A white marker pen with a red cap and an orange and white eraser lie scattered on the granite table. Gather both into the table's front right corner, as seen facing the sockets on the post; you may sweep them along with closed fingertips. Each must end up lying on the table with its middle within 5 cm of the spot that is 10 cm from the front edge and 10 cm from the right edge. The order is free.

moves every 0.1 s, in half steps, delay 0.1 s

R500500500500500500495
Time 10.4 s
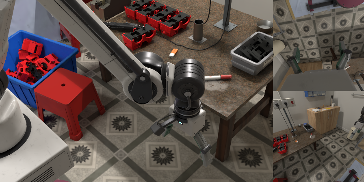C542 R521693399500600500431500572126e437546411

R499502508
R500504520502498498491
R502508540502496498500
R503510560502494498493
R505514583502494498500
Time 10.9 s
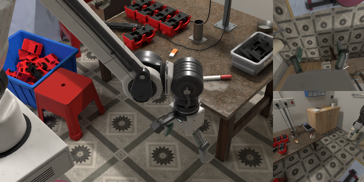C542 R521693403501600501430500572114e437546412

R503518603502494496494
R504522619504494496500
R505524629504494496493
R506524633504494496500
R506524637504494496493
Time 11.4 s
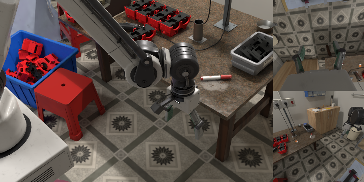C542 R522697426503600502427500568097e440548420

R504524637504492496500
R504524637506492499494
R504526637506494499500
R504526637506494497493
R506526637504494496500
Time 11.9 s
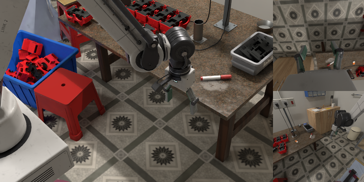C542 R523703455505600505424500565084e445551432

R504524637504494496494
R506524637504494498500
R504524637506494497493
R506524635506492497500
R504524635506492497493
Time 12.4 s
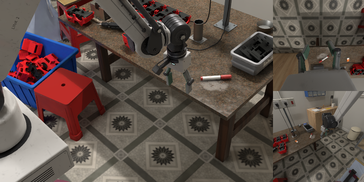C542 R524708485507599508421500561067e449557446

R504524635
R506526637504494498494
R506526637504494496500
R506526637506492497493
R504524637506492497500
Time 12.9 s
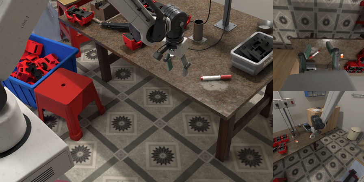C542 R525713513508599511418500557054e451565460

R504526635
R504528635504494496500
R504532635506494497500
R504536635506492497500
R504542633506494499500
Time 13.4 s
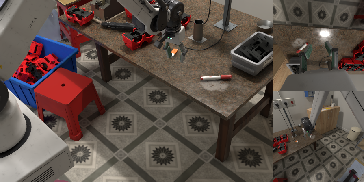C542 R526719542509599514416500554049e453576474

R505546631504494498500
R505550629506494497500
R505556627506492497500
R505560623506492497500
R504562619
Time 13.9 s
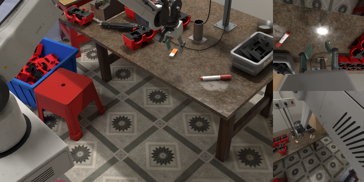C542 R527730570510598518413500549049e454592488

R504562613504494496500
R503558599506494497500
R503550583506494497500
R502538564506494499500
R502528548504494498500
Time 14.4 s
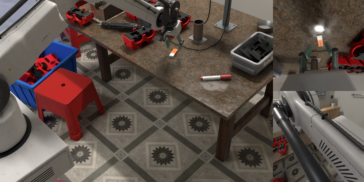C542 R528742592511597521411500545049e455613499

R501518530
hold
hold
hold
R500502500
R501508494502502500500
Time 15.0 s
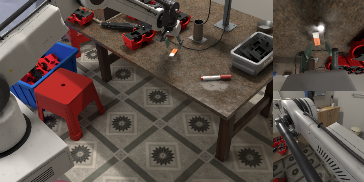C542 R528745597511597523410500543049e454619502

R501516488500504500500
R499526486500504500500
R499532488
R501530494
R500522498
